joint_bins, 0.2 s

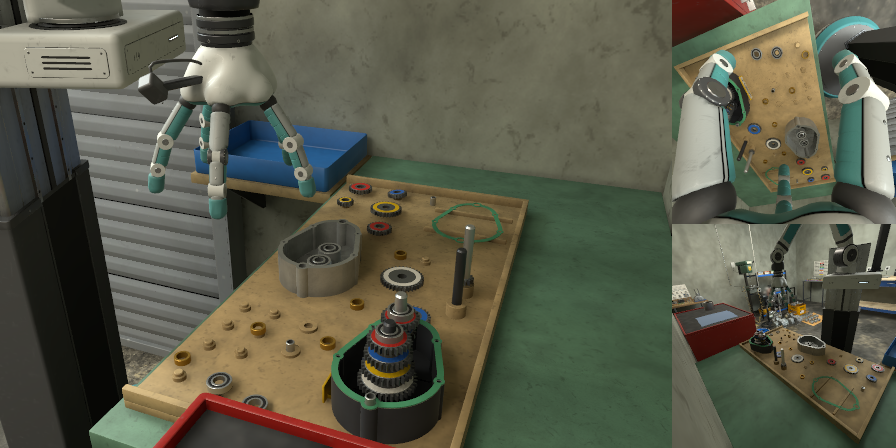R joints 46 22 120 0 39 -136, 373 -320 274, 0 0 -100, 0 100 0, 158, tips 0 -90 147, 85 -28 147, 53 73 147, -53 73 147, -85 -28 147. Torso joints 837. Base. Camera 531 -974 527, -6 90 -43, 100 6 0

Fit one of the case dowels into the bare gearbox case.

129 129 127 128 128 127 255 128 128 128 128 128 128 128 128 128 128 128 128 128 128 128 128 131 149 128
